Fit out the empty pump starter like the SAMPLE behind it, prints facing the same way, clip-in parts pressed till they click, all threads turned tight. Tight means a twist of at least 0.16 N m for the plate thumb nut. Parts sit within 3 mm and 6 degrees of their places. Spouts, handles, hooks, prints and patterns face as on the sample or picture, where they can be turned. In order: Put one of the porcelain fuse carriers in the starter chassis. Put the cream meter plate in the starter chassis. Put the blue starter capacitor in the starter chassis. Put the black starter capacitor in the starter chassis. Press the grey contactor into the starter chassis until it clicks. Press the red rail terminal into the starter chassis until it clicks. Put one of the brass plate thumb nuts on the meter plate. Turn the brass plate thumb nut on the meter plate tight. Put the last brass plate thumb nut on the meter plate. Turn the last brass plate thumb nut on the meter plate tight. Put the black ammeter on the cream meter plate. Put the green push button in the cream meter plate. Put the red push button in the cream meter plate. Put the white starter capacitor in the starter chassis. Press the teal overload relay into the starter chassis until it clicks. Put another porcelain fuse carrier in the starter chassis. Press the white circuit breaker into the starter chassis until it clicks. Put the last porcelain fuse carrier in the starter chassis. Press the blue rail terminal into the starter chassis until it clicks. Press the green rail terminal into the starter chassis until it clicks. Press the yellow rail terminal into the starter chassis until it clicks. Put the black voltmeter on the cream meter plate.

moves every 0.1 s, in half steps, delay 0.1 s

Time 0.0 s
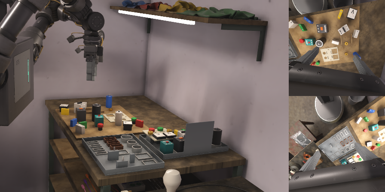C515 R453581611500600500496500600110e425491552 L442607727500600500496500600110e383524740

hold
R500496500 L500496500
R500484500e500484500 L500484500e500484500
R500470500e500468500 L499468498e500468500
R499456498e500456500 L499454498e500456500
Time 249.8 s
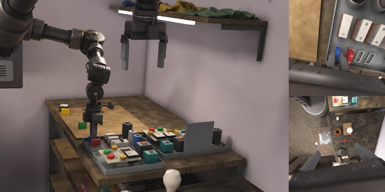C515 R503551513501600500584499554110e449481484 L455655632500600500541500409013e445557684

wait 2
L500522503
L498510501
L498504501
L498502501501500502510
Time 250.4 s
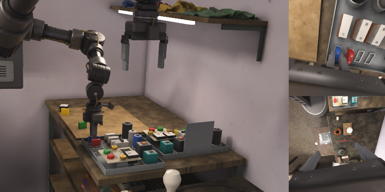C515 R504552513501600500584499554110e449481485 L455655632500600500541500409013e445557684

L498500501500500500508
hold
hold
hold
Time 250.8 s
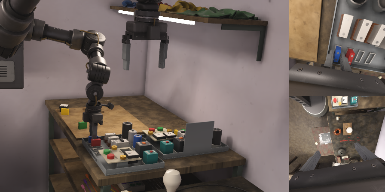C515 R504551513501600500584499554110e449481485 L455655632501600500541500409021e445557684

L500498500
L500496500
L500488500
L498480501
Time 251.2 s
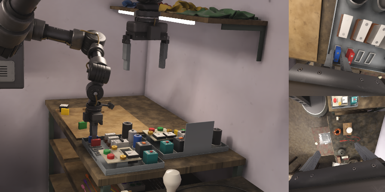C515 R504551514501600500584499554110e449480485 L455655632500600500541500409021e445557684

L498464504
L497452510
L487456530501496502500
L475470554501492502509e487470552
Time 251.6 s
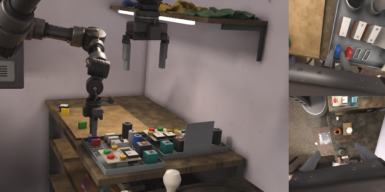C515 R504552514501600500584500554110e449481485 L455648633500600500541500409021e445552686

L463488583500488500500
L454496608500486500500
L448500620498484501500
L448500617500484500500
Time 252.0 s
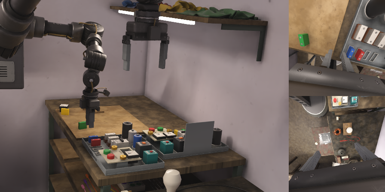C515 R504552513500600500584499554110e449481485 L448644648500600500548500412030e440548701

L453502603500486500500
L463500581500488500500e443494573
L477500552e462488546
L489500528501496502500e483490520
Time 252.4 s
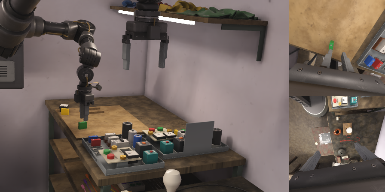C515 R504551514501600500584499554110e449481485 L439644667500600500555500417030e427547721

Le495500506
hold
L500500500
hold
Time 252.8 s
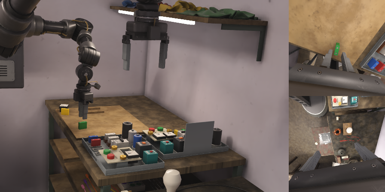C515 R504551514501600500584499554110e449480484 L437644672500600500558500418030e424547724

hold
L497506500500498500500
L497512500500496500500
L500526500500496500500
L501536502
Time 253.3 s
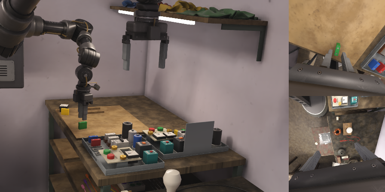C515 R504552514501600500584499554110e449480484 L437646672500600500559500419030e424548724

L500538500
L498532501
L500520500
L500512500499500498470
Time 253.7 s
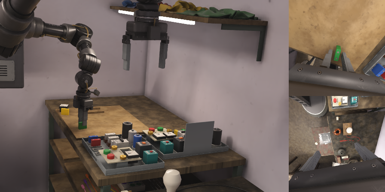C515 R504551514501600500584499554110e449480484 L437653673500600500559500420030e424553724

hold
hold
hold
L500498500
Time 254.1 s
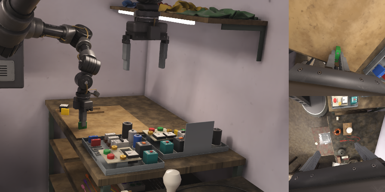C515 R504551514501600500584499554110e449480484 L437654673500600500559500420013e423554724

L500492500
L500482497
L505464486
L513452470500502500500
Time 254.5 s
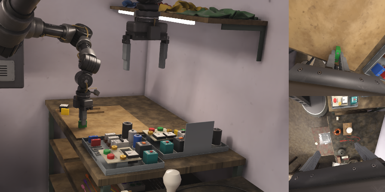C515 R504552514501600500584500554110e449480484 L437652672500600500559500420013e423553724

L527458442501506502500e549470448
L538472414501510502500e565478421
L546488395501512502500e572492396
L552496386500512500500
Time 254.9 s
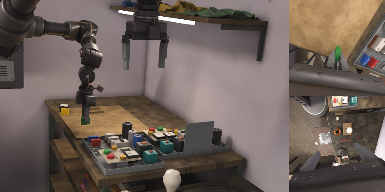C515 R504551514501600500584499554110e449481485 L443644659500600500555500417013e432548714

L552500380499512498500
L549500383499512498500
L550498384499512498500
L550500387499512498500
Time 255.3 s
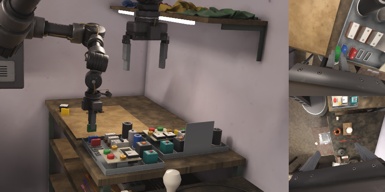C515 R504552514501600500584500554110e449481485 L453644635500600500548500412013e444549692

L544506399500512500500e522502393
L536514415500510500500
L525526446
L512536473499502498500
